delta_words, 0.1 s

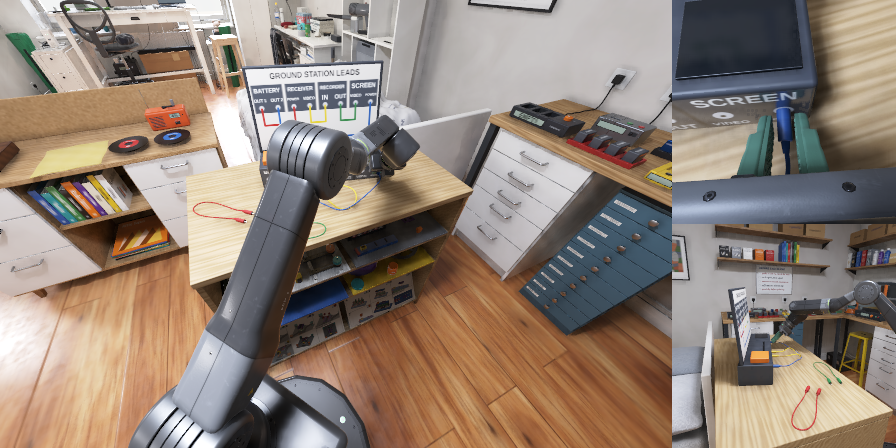R 150 489 761, -11 73 68, 99 0 16, 18. Base. Head -60 45. Camera 540, 0 71 71, 100 0 0

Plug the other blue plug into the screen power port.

R right 0 tipaway 0 open 17 B500500500
